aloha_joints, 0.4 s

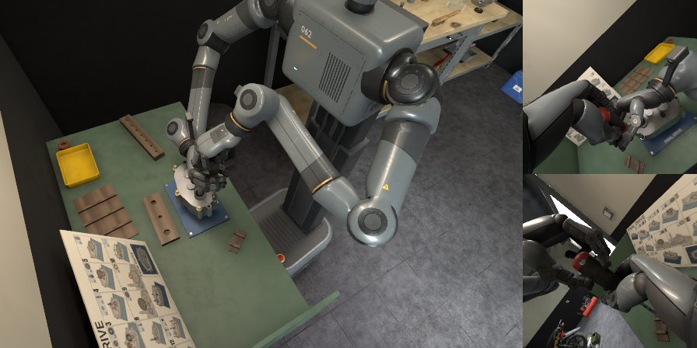R joints 17 49 -58 93 -14 44 140, 419 -6 1085, -49 87 1, 87 49 -1, 5, tips 17 36 124, 24 58 124, 6 57 125, -14 57 121. L joints 50 39 -69 133 24 -93 78, 434 -33 1137, 0 0 -100, -97 26 0, 28, tips 16 -22 124, 25 -65 125, 6 -68 125, -13 -40 67. Torso joints 843. Base. Camera 698 392 1807, -42 -39 -82, -77 63 10
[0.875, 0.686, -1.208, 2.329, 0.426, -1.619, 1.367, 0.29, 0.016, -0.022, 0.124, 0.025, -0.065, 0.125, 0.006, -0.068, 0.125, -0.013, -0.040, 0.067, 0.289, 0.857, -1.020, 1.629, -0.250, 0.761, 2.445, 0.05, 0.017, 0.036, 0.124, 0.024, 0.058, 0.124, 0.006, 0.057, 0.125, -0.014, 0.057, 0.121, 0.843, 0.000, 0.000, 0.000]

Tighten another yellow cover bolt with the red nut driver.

[0.926, 0.914, -1.137, 2.321, 0.880, -1.071, 0.565, 0.07, 0.017, -0.039, 0.120, 0.025, -0.058, 0.123, 0.006, -0.060, 0.122, -0.013, -0.040, 0.061, 0.289, 0.857, -1.020, 1.626, -0.249, 0.765, 2.444, 0.05, 0.017, 0.037, 0.124, 0.024, 0.057, 0.124, 0.006, 0.057, 0.125, -0.014, 0.058, 0.121, 0.843, 0.000, 0.000, 0.000]
